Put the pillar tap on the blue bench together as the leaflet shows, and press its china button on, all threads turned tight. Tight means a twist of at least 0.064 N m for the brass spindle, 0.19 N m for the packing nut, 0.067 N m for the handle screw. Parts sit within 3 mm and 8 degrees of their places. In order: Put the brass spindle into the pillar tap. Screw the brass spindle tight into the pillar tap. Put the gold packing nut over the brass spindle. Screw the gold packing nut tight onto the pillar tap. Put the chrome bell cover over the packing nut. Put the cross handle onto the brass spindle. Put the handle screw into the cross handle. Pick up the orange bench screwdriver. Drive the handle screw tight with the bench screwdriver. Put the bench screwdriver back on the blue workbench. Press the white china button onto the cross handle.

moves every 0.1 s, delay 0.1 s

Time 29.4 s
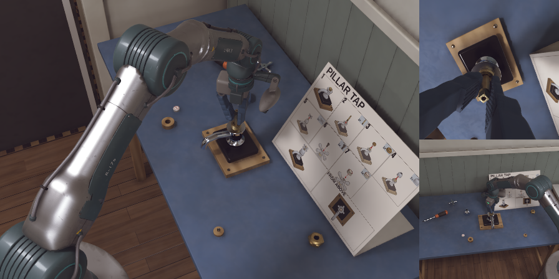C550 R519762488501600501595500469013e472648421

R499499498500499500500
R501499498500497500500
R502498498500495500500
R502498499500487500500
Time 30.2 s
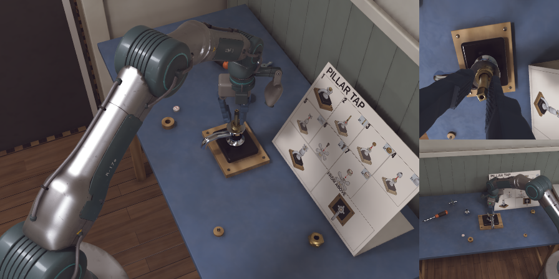C550 R519762489501600500600499504023e472649421

R498498502500449500500
R497499502501448500500
R497499502501447500500
R496498501500447500500
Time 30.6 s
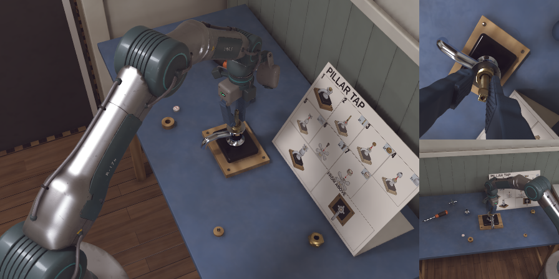C550 R519762490501600500571499571023e472649422

R496498500500449500500
R496499499500455500500
R497499498500461500500
R497498497500464500500
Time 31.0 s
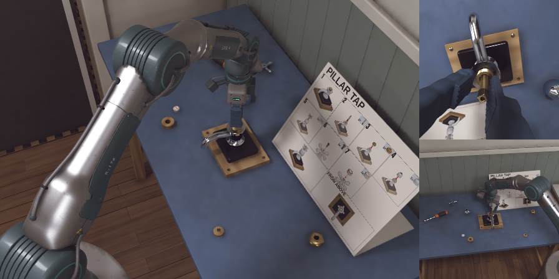C550 R517762491501600500503500600023e471649422

R498498496500468500500
R499498496500480501500
hold
hold
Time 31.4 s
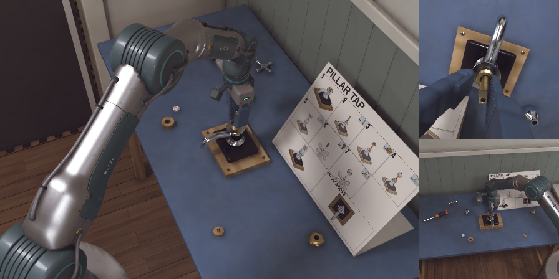C550 R516762490501600500459500591023e471648422

R501499497500501500500
R501499497500501500477
hold
hold
hold
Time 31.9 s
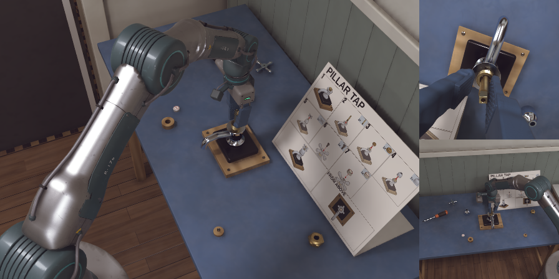C550 R516762490501600500459500591017e471648422

hold
hold
R501499498500502500500
R501499498500509500500
R502499498500518499500
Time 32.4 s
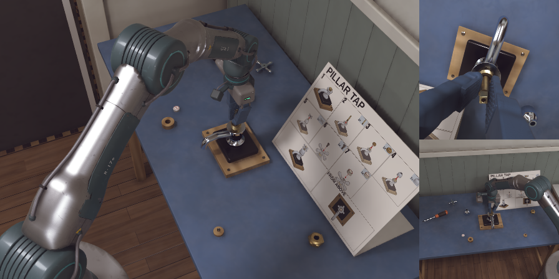C550 R516762490500600501459500591012e471648422

R502499497500529499500
R503499497500538500500
R503499497500546500500
R503499496500550500500
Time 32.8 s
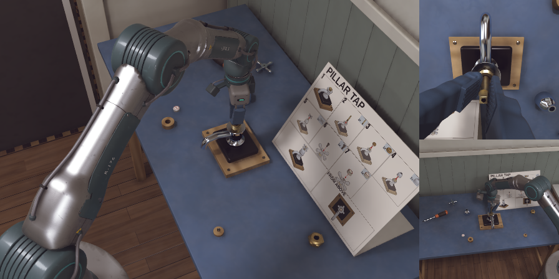C550 R517762490501600501497499600012e471648422

R503499496500546500500
R502499495500538500500
R501499495500529500500
R501499495499522500500
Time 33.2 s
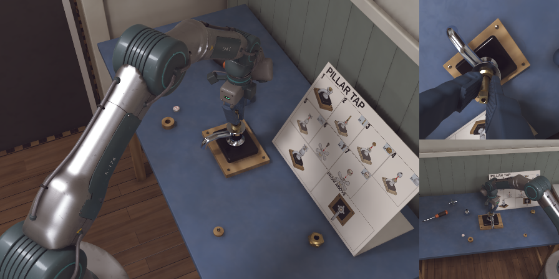C550 R518762490501600501559499581012e471648421

R501499495499519500500
R501499495500518500500
R500499495500518500500
R500499495500518500500
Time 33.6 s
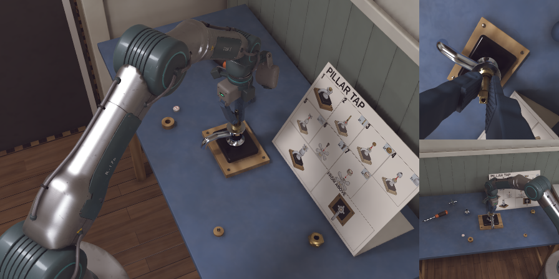C550 R518762490501600501580499560012e472649421

R500499495500518500500
R500499495500519500500
R500499495500519500500
R500499495500517500500
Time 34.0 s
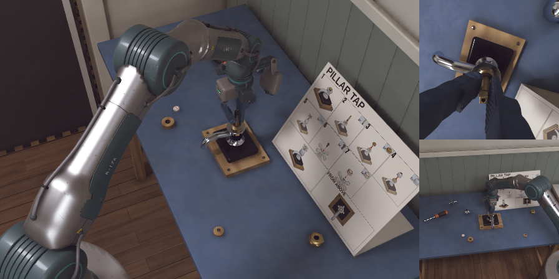C550 R519762490501600501593499538012e472648421

R500499495500511500500
hold
hold
R500498498500500500500
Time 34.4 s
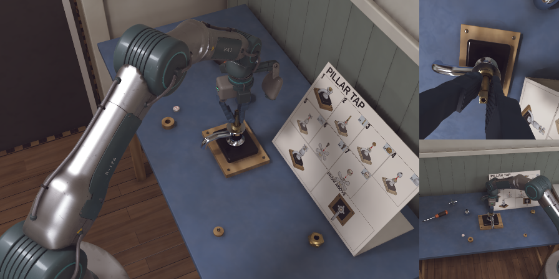C550 R519762490501600501597499523012e472648421

hold
hold
hold
R500499499500500500500
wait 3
R500499498500500500540
hold
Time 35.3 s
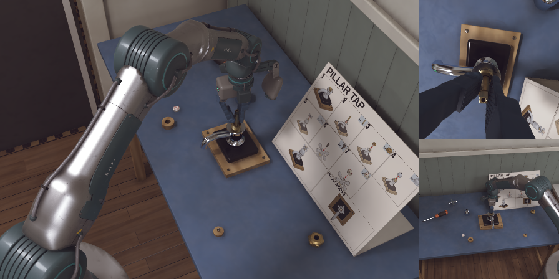C550 R519762490501600501597499524012e472649421

hold
hold
R499498499
hold
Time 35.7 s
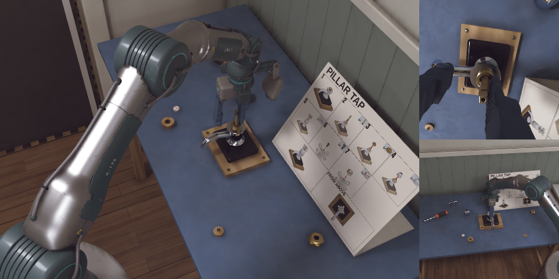C550 R519762489501600501597499524052e472649421

hold
R499496498500501500500
R499492497500502500500
R500485496
R500477497
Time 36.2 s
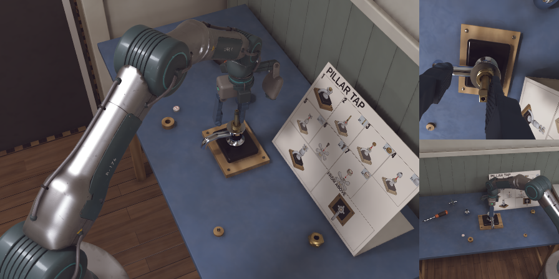C550 R519761489501600500597499522052e472648421

R502473497
R503474496500499500500
R508482487500494500500
R515494475500487500500
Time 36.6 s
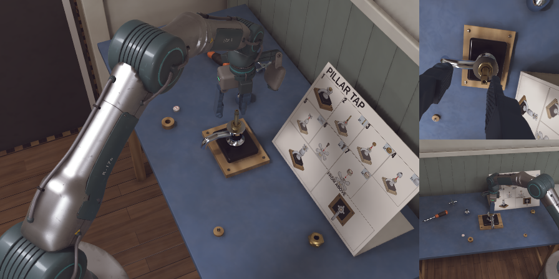C550 R520751488501600501597499523052e470643418

R523504463500480501500
R527509454499473501500
R529513450500467500500
R529515449500462500500
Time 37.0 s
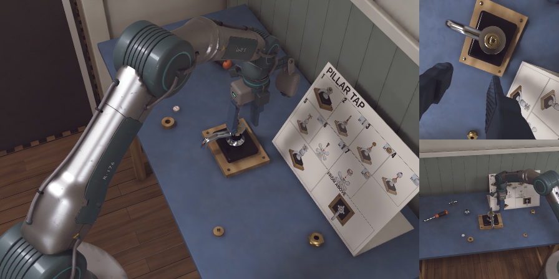C550 R528752474500600500587500550052e475639411

R530516449500459500500
R530517449500458500500
R529520449500457500500
R528522450500457499500
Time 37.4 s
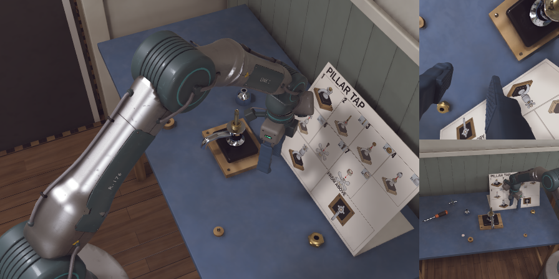C550 R541760452500600501543500590052e484638401

R528524452500458499500
R527525453500460500500
R525527456499464500500
R522529460500469499500
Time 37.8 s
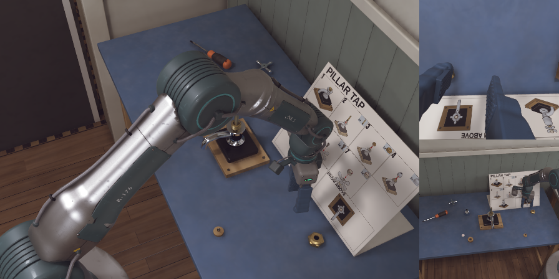C550 R554771430500600501481499598052e494642393

R517526469500476499500
R511521479500484499500
R506514488499491499500
R503508494499495500500
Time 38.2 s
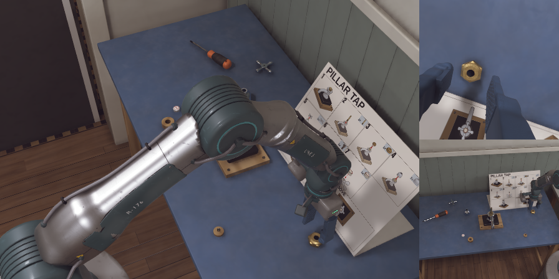C550 R562782416500600501447499585052e502650387

R501503497
hold
hold
hold
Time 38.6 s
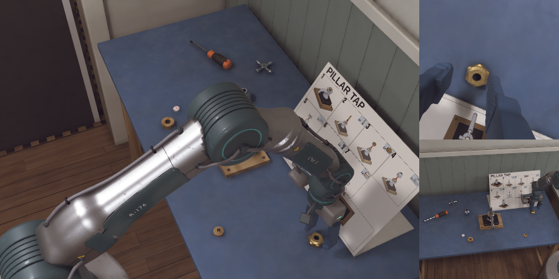C550 R563785414499600500443500582052e504652387

R498499500
hold
R498501500500498499500
R499503501
R498504501500498500500
R498504501
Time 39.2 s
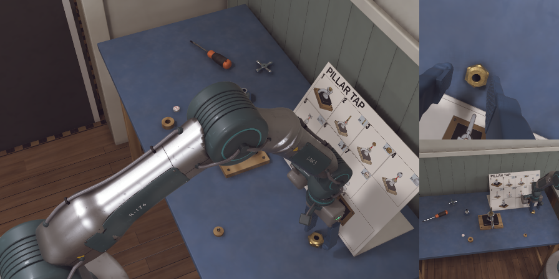C550 R563786415500600500442500581052e504652387

R498505501
R499504501
R499504500
R499504500
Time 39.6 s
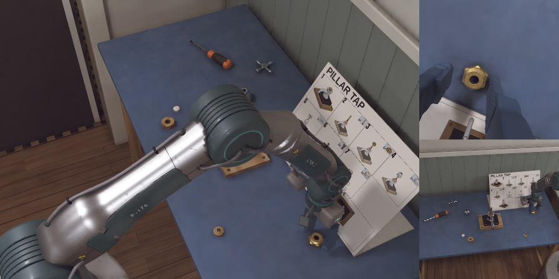C550 R563789415500600500441500581052e504654388

R499504500
R499504500
R499504499
R500504498
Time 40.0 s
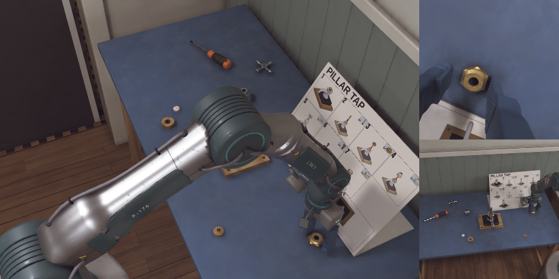C550 R563791415500600500441500581052e505656388

R500504498
R499504498
R499503499
R499503500
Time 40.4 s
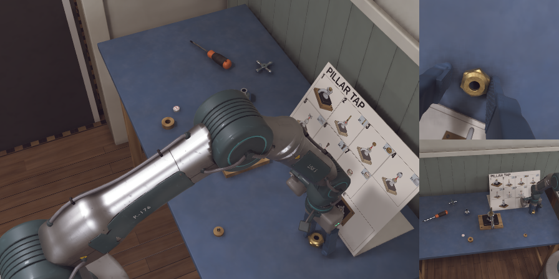C550 R563794414500600500441500581052e506658388

R499498500
hold
hold
hold
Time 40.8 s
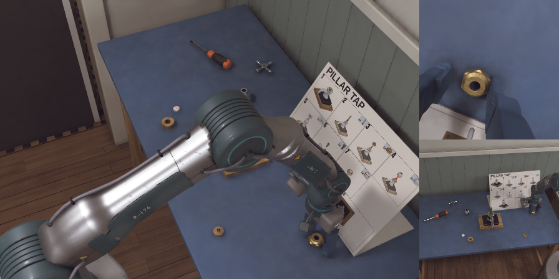C550 R563794414500600500441500581052e506658388

hold
hold
R499499500500500500460
R499499500500500500460
R499499499500501500460
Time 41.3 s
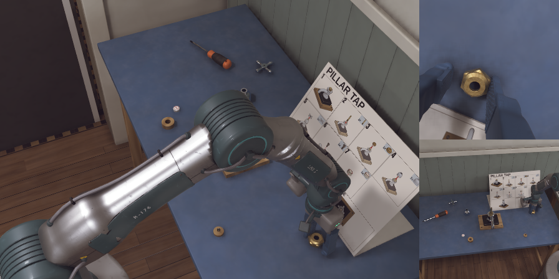C550 R563794414500600500441500581044e506658388

R499499499500501500490
R499497500500500500490
R498494500500500500490
R498487501500498499500
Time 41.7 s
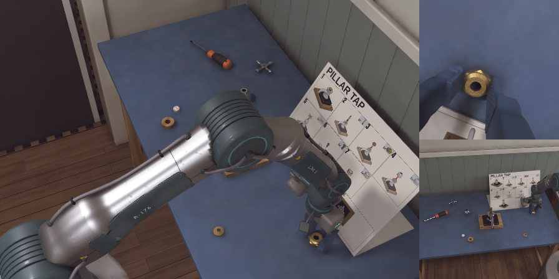C550 R563793414500600500441500581036e506658388

R497479502500492499500
R495470507500484500500
R490464515500474501500
R484462523500464500500
